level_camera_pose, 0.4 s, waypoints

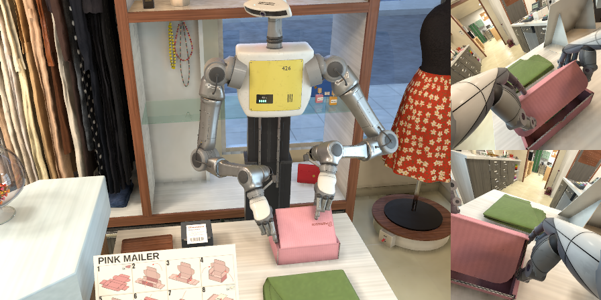R 156 1025 1341, 34 94 2, 1 1 -100, 42, tips 12 10 134, 16 91 136, 6 47 80, -11 43 72. L 315 960 1386, -19 98 -1, 8 2 100, 38, tips 12 -13 134, 16 -87 135, 7 -47 81, -11 -44 71. Base. Camera 1118, -1 45 89, 100 3 0
R539756585534594502501501400042t500500500i500500500m500500500r500500500 L579740596481598499508502600038t500500500i500500500m500500500r500500500 B500500500

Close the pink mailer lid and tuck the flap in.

R537755586534594503501503400043m500500499 L579748596478596482508520598019t500494499i501509500m500500495r500500496
